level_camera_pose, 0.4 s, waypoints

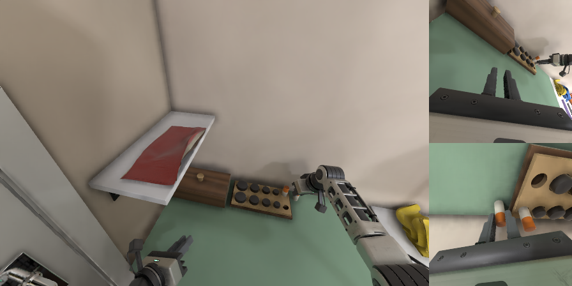R 355 566 453, -4 91 41, -99 1 -10, 20. L -86 523 242, 45 37 81, 84 -49 -24, 15. Base. Head 0 34. Camera 615, 0 56 83, 100 0 0
R589641363496591541401501490020 L479631311545537581584451476015 B500500500 E500500

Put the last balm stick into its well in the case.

R589638363496592540401501489016 L479631311545538581584451476015 B499500500 E501500
